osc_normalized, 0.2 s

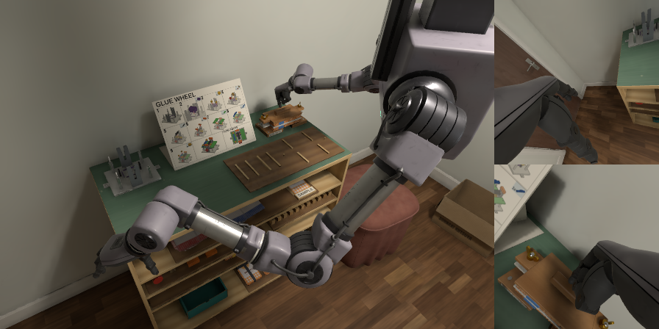R 422 -637 117, -1 0 -100, 84 -54 0, 0, tips 21 44 80, 20 47 124, 5 43 75, -11 40 66, -27 38 60. L 592 425 257, 0 0 -100, -100 0 0, 96, tips 15 12 123, 26 -105 124, 5 -106 125, -16 -106 122, -40 -102 103. Base. Camera 216 777 954, 19 -73 -65, -96 -26 1

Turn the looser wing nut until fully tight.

[0.067, 0.081, -0.002, 0.001, 0.000, 0.231, 1.00, 0.000, 0.000, 0.000, 0.000, 0.000, 0.000, 0.000, 0.000, 0.000, 0.000, 0.000, 0.000, 0.000, 0.000, 0.000, 0.000, 0.000, 0.000, 0.000, 0.000, 0.000, -1.00, 0.000, 0.000, 0.000, 0.000, 0.000, 0.000, 0.000, 0.000, 0.000, 0.000, 0.000, 0.000, 0.000, 0.000, 0.000, 0.000, 0.000, 0.000]
